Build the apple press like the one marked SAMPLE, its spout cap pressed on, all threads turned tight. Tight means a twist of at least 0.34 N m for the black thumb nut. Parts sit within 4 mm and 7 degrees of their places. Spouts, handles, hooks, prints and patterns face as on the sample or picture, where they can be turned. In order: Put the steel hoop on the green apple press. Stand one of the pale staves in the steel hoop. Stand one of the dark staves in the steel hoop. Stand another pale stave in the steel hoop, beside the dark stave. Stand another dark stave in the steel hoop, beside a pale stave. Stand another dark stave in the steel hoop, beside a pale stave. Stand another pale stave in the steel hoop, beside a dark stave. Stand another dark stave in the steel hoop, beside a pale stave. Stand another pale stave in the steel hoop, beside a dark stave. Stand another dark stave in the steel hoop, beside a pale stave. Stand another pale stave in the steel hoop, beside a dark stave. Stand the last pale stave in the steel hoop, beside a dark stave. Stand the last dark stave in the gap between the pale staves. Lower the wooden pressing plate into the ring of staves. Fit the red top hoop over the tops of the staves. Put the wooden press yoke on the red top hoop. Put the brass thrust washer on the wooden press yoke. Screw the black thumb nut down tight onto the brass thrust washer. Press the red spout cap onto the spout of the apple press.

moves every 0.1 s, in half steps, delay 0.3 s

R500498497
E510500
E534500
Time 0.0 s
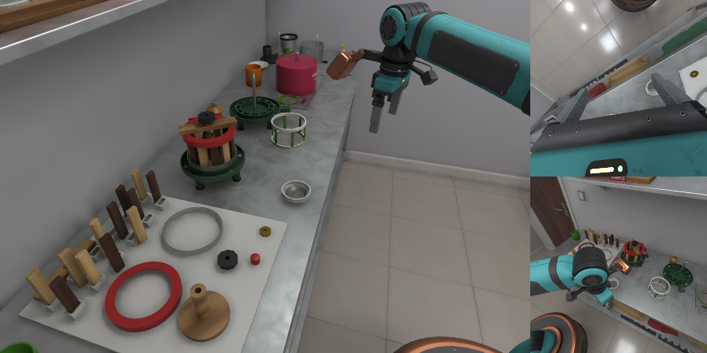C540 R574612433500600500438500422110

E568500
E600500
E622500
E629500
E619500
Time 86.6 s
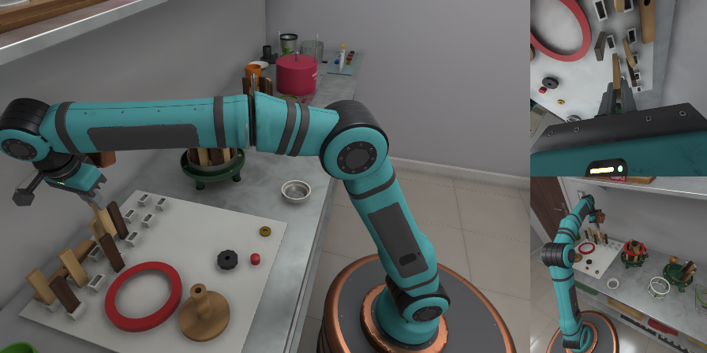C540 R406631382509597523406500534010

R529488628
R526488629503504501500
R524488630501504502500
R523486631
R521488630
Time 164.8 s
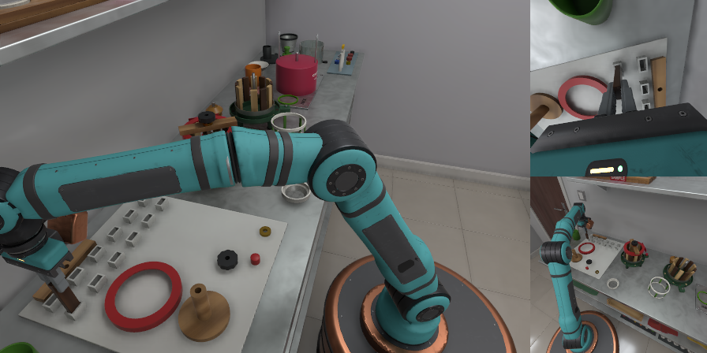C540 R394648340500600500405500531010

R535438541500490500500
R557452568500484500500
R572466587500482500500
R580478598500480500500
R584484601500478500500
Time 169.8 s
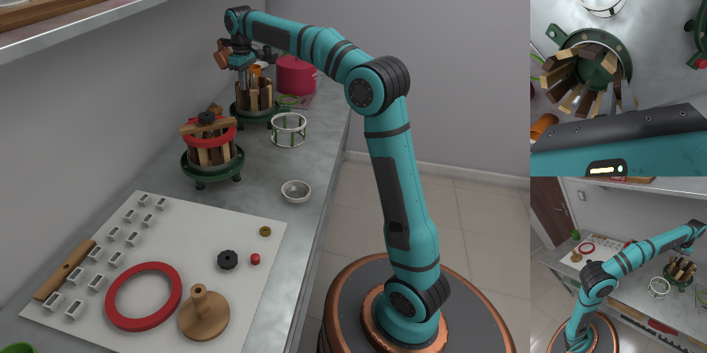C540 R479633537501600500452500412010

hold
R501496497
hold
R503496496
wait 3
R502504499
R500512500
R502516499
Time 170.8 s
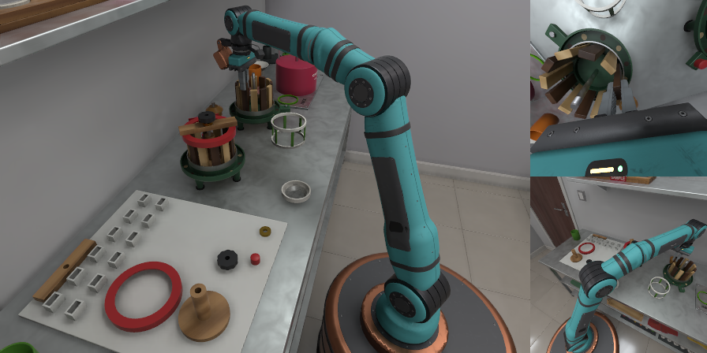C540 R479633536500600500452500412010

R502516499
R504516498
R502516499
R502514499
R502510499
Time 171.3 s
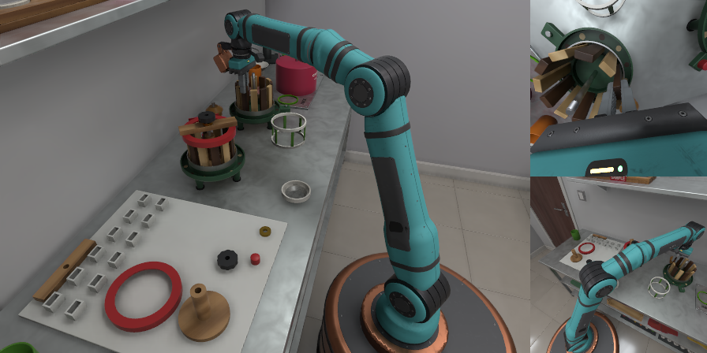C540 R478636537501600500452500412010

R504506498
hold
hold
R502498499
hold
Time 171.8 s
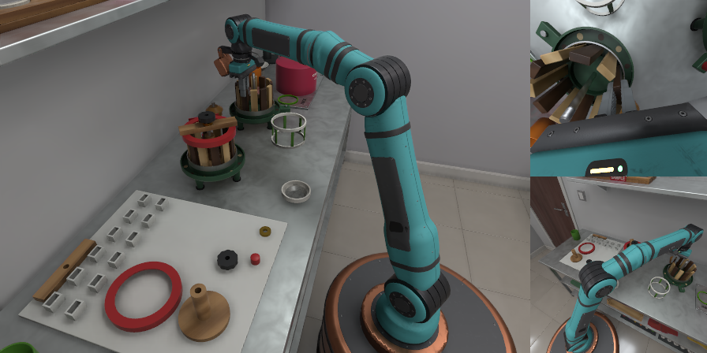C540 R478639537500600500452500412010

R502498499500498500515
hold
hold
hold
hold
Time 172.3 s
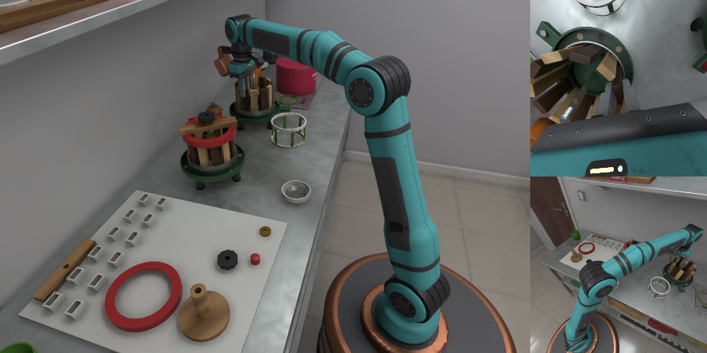C540 R478639537501600500452500412025

hold
hold
R504480498
R503462496
R504444491
R504438478501500502500
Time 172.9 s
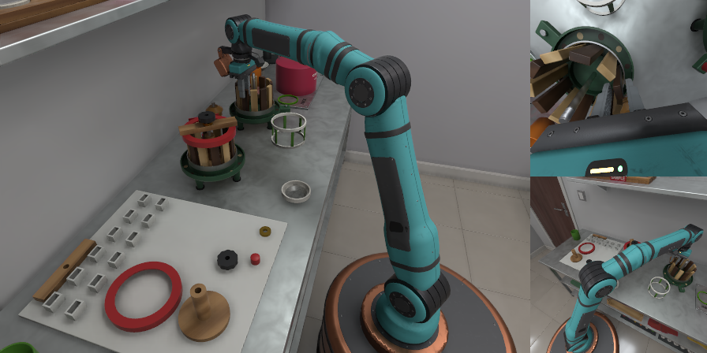C540 R478639537500600500452500412025

R502440449504500507500
R498448417505500513500
R495460386506498515500
R493472374506498515522
R494482370506498511500
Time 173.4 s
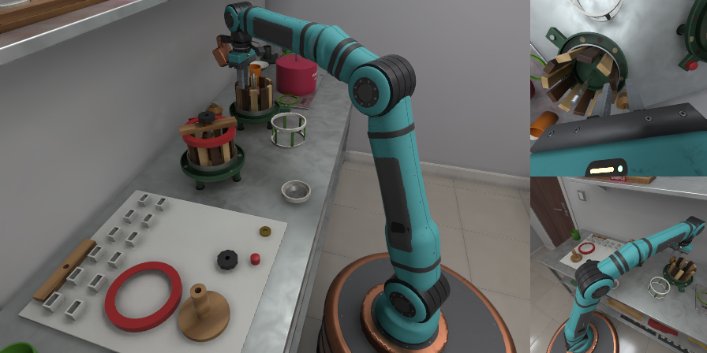C540 R478628531498600501452500412025

R493486368506500511500
R493488368503498510500
R494490368503498510500
R494492368502498508500
R492494367502498508500
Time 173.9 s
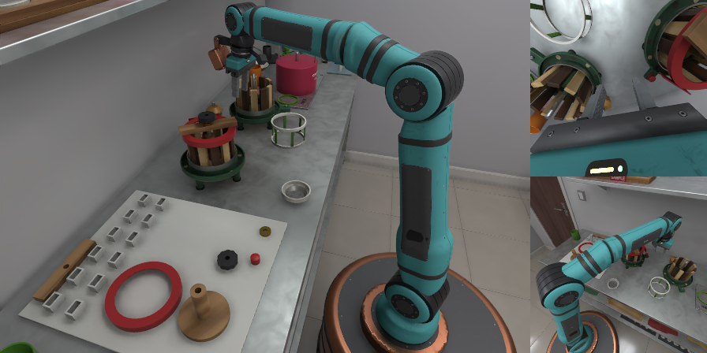C540 R476623503488599506453500412047

R492494367502498508500
R492498367502498508500
R493500367504498507500
R493502367504498507500
R492504368504500507500
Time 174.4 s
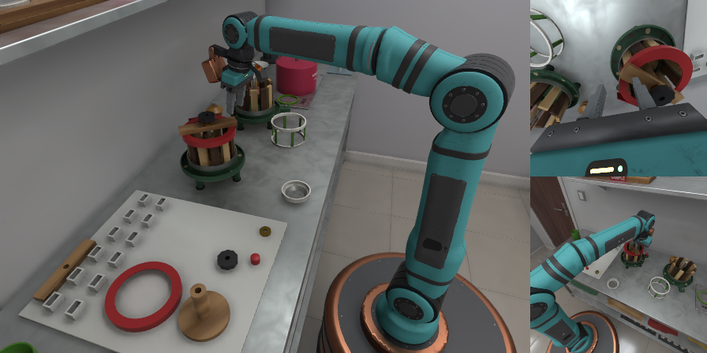C540 R474622472482598508455499411047

R492506368502500508500
R490508368501498506500
R492508368501498506500
R490508367501498506500
R492508366502498508500
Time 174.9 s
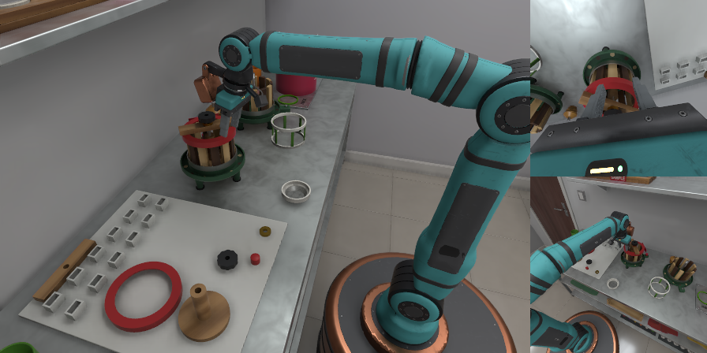C540 R472623442477597511455500410047

R490508367502498508500
R492510368503498507500
R489510367503498507500
R490510367502498508500
R490510367501498506500
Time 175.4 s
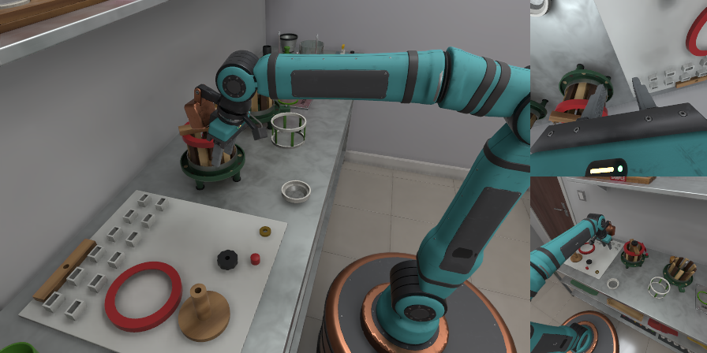C540 R470626412472595513457499410047

R489512368501498506500
R489512368503498505500
R489512368503498505500
R490512368502498508500
R488514369502498510500
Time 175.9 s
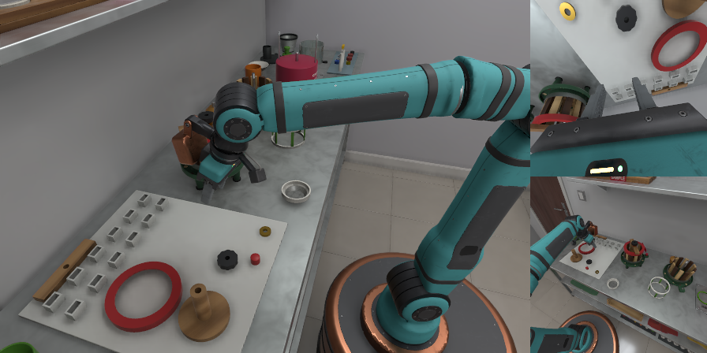C540 R467629382467593515458500409047

R487518370503498512500
R489524373506498513500
R489536389506498513500
R490546410506498513500
R494546443
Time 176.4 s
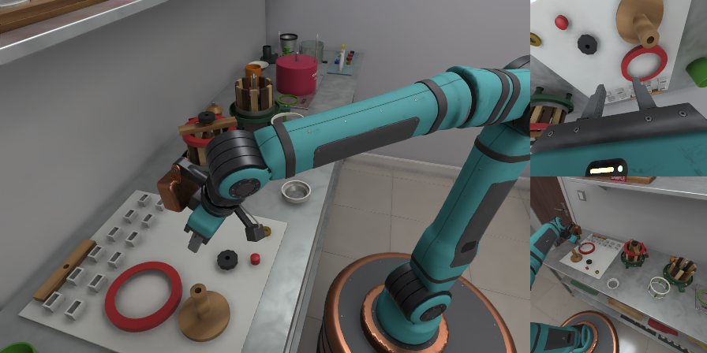C540 R464633353460590518459500409047

R498538470
R500522491
hold
R501500502
hold
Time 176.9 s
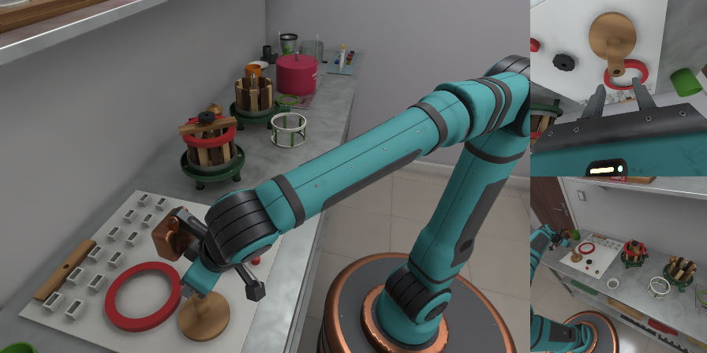C540 R463642337454586521460501409047

hold
hold
hold
R502498504
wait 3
R501510502
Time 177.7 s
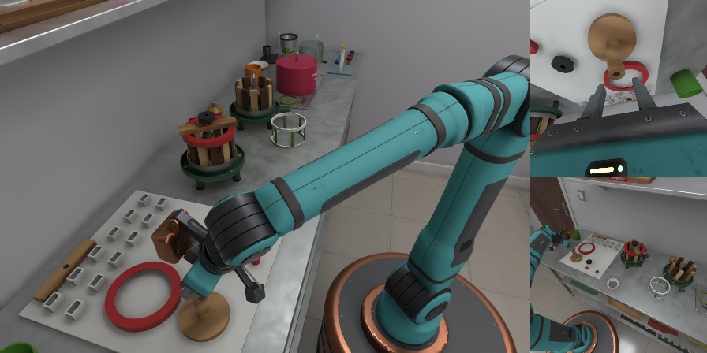C540 R462643337454587520460500408047

R501522502
R501538502
R501544502
R501540502
R501528502
R503514501
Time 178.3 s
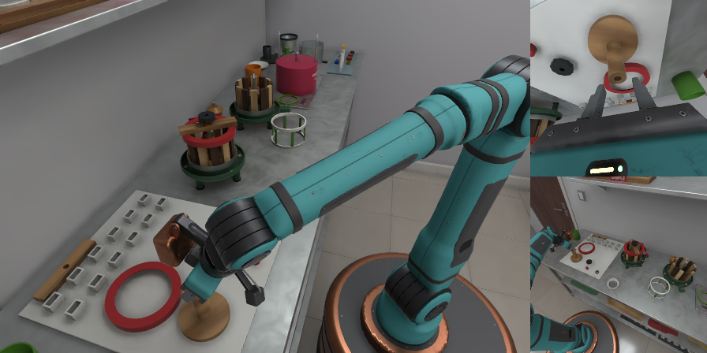C540 R462647337454587520460500408047

hold
hold
R503496501500500500460
R503496501500500500460
R501498502500500500460
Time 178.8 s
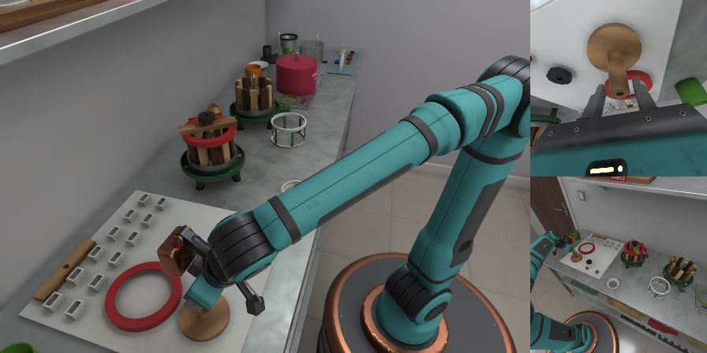C540 R462653338454587520460500408047

R500498500498500501490
R500498500498500501490
R502498499500500500490
hold
hold
hold
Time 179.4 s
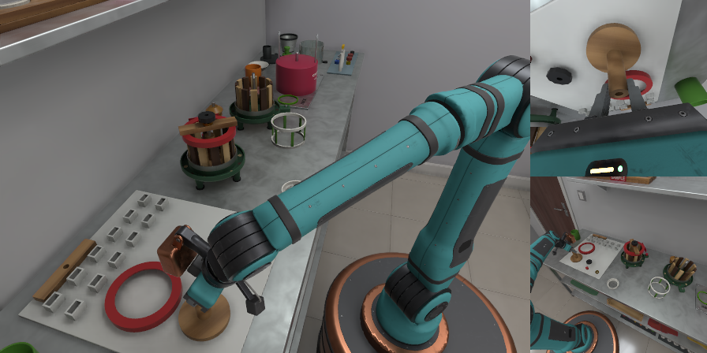C540 R462653338454587520460500409030

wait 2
R503478503
R505458511
R512434536
R519424564
R521424593
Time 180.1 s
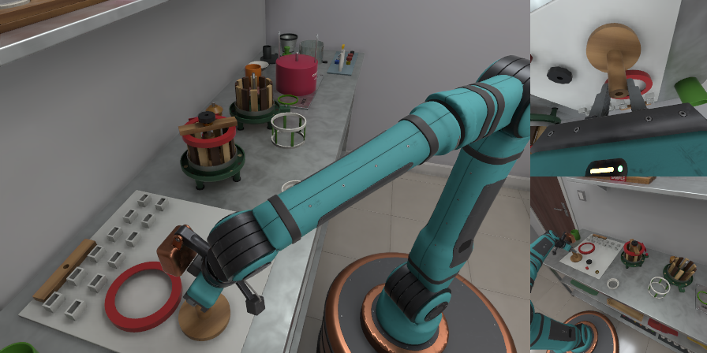C540 R462651338455587520460501408030

R522432610501502502500
R518444621
R519448623
R519450625500502500500
R519452625
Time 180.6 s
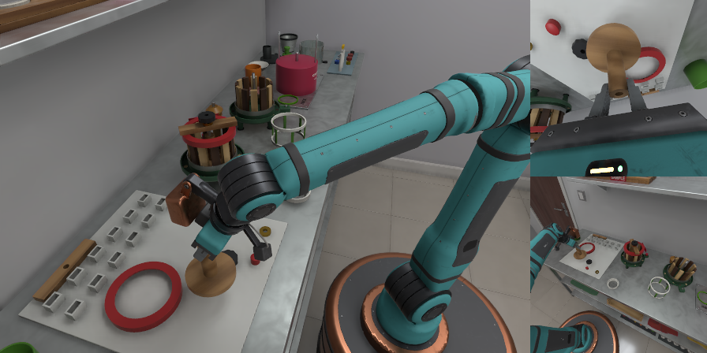C540 R466636355454587520459500409030

R519452625
R517452626503502501500
R517452626
R518452626
R519454628502504499500
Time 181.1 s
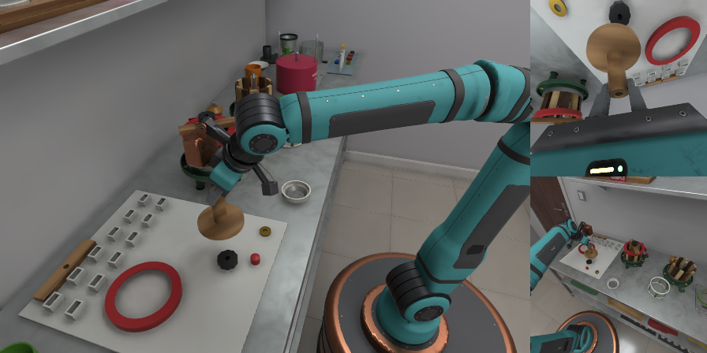C540 R470625383455587520459499409030

R519454628
R517456627
R518454627
R518456627
R517458629
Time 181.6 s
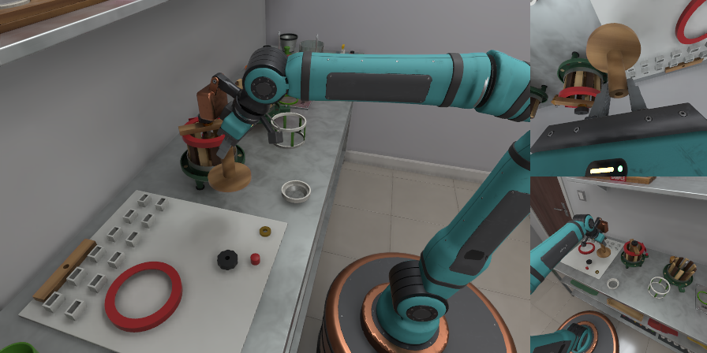C540 R474615412455587521457500410030

R515462630501504502500
R515464630
R516466630
R515472631502502499500
R514476633
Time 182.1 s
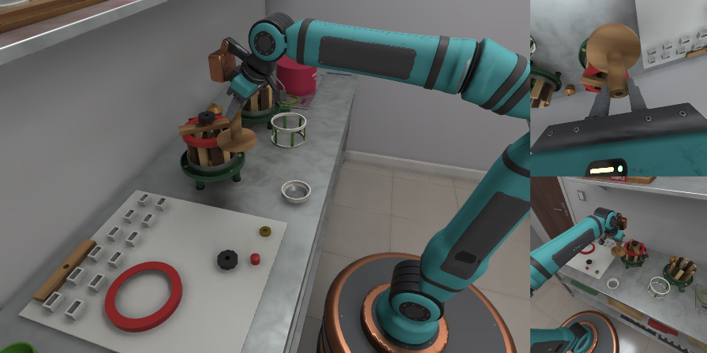C540 R477606441455587521456500410030

R512478632502502499500
R512480632
R512482632
R512484632500502500500
R512484632500504500500
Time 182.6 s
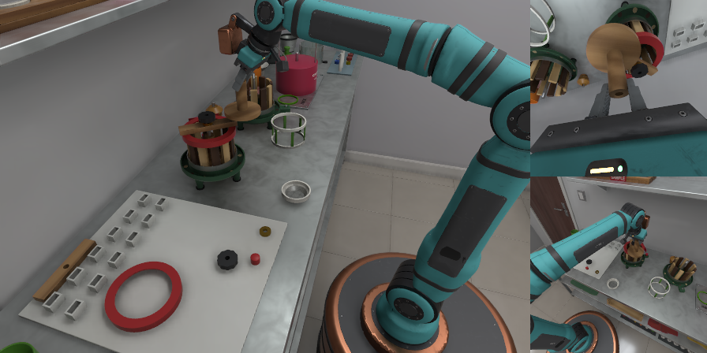C540 R480600471455587522456500410030

R512484631
R511484631
R511486630
R512486631503502501500
R512486631
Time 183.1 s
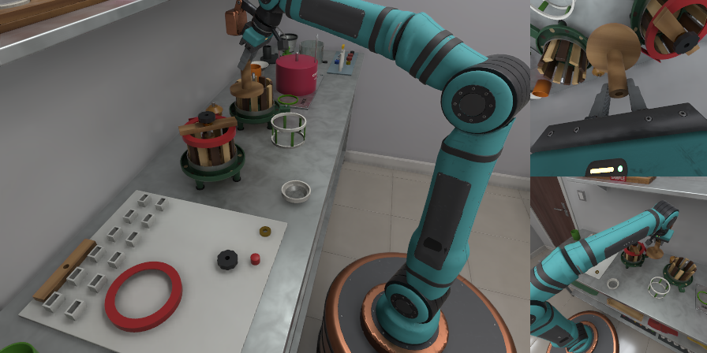C540 R482597501456587522454499411030

R512488631
R511492629500504500500
R511498623
R508510604
R508522582503502501500
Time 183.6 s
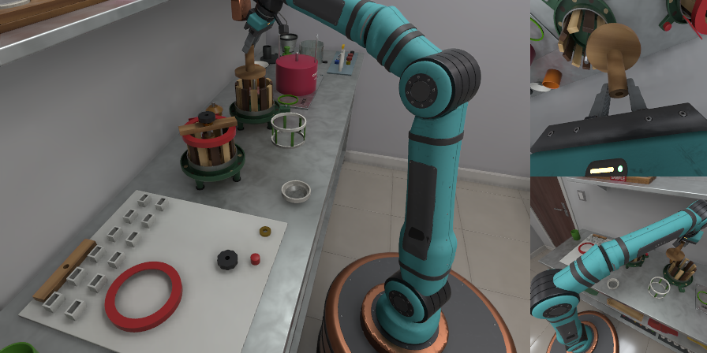C540 R484595532456587523453500412030

R506530549
R506528524
R504518507
hold
hold
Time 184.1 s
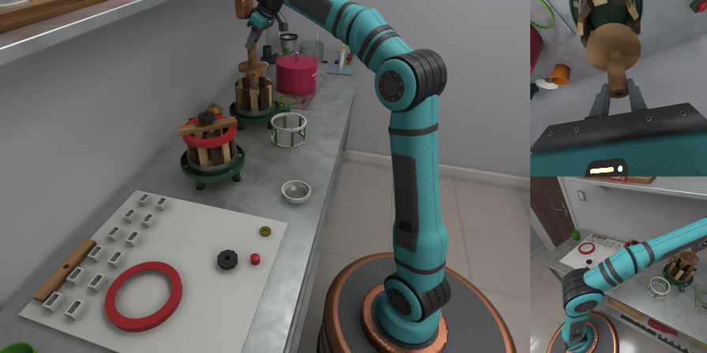C540 R485599552456587524452500412030

hold
hold
hold
R503496496
R504494495
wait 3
R503504496
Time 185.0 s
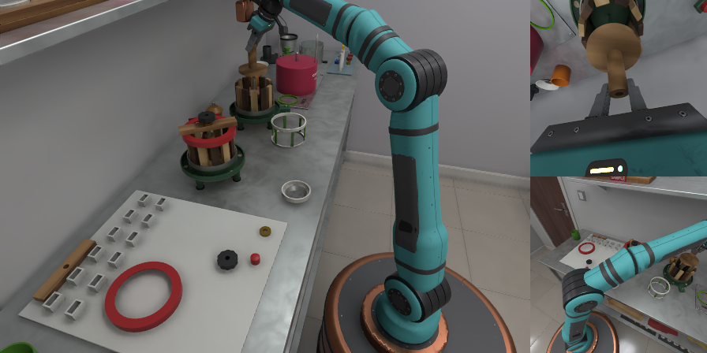C540 R485601552456586525451500413030

R503512496
R503516496
R503516498
R503514498
R503510498
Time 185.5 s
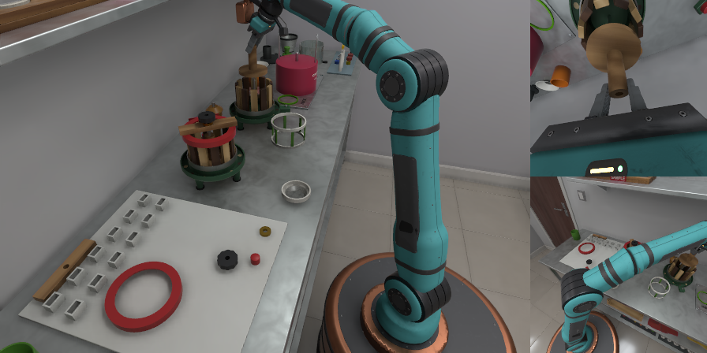C540 R485603552456586525452500413030

R502504499
hold
hold
R503496498
hold
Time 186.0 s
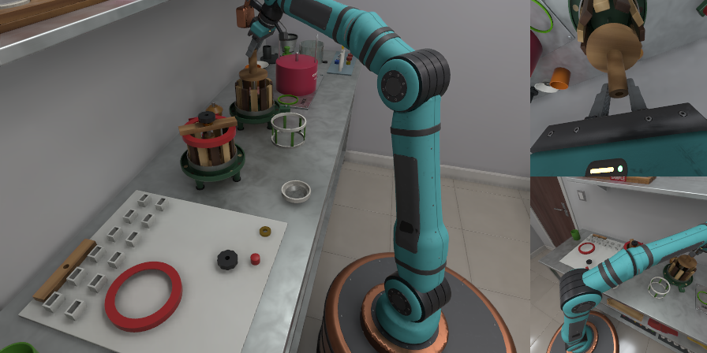C540 R485606552456586525452500413030

R503498498
R503514498
R502534499
R502556499
R502568499
R503574498
R503576498
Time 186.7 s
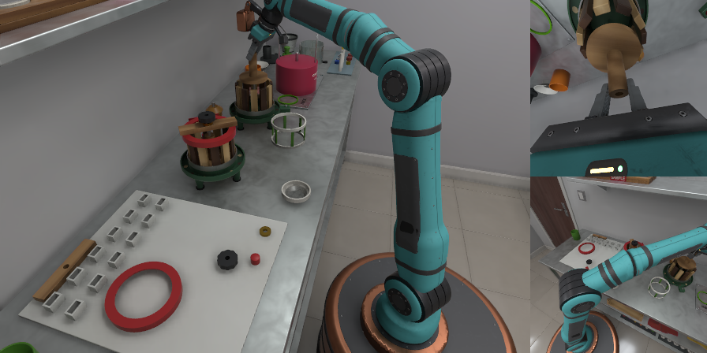C540 R485610552456586525452500413030

R503578498
R503578498
R503576498
R503572498
R503556498
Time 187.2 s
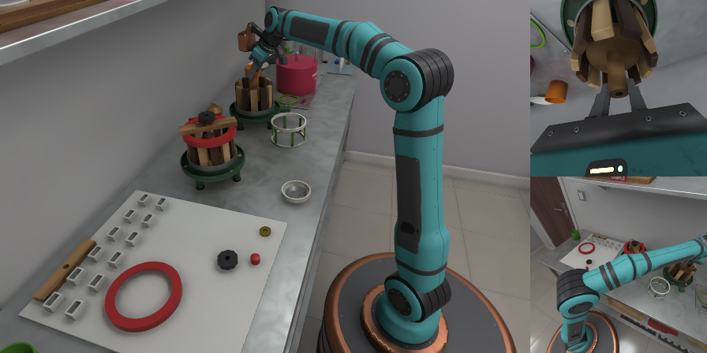C540 R485628552456586525451500413030

R502538499
R503518496
hold
hold
hold
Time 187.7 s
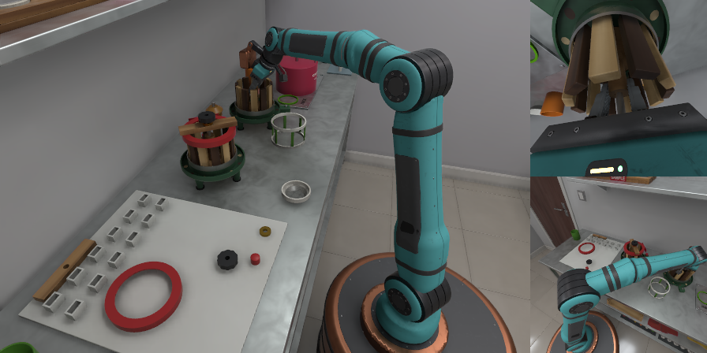C540 R485642552456586525452500413030

R502498499500500500517
hold
hold
hold
hold
hold
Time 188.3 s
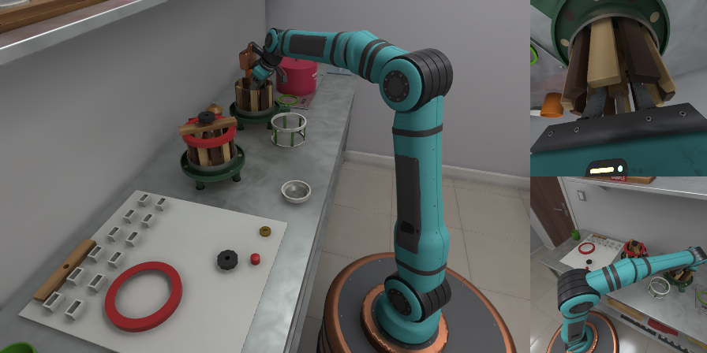C540 R485643552456587525451500413047

R502478499
R505460497
R518436488499502498500
R531426474495504496500
R538430445492508493500
R535442416489512493500
R525464388486514492500
